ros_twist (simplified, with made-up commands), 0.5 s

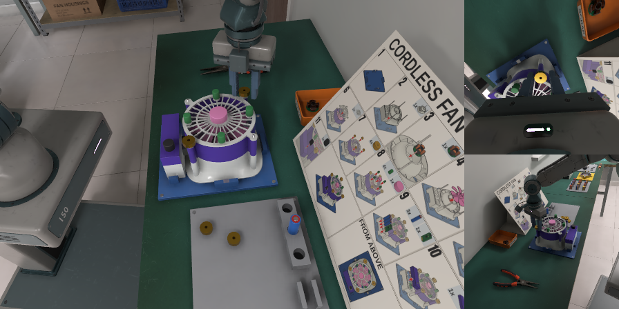R 560 170 120, 0 -1 -100, 98 -19 0, 31. Camera 605 -335 542, -10 61 -78, 99 10 -5

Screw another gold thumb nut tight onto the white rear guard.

twist: {linear: {x: 0.000, y: 0.001, z: -0.003}, angular: {x: 0.00, y: 0.04, z: 2.23}}
gripper: {position: 0.031}
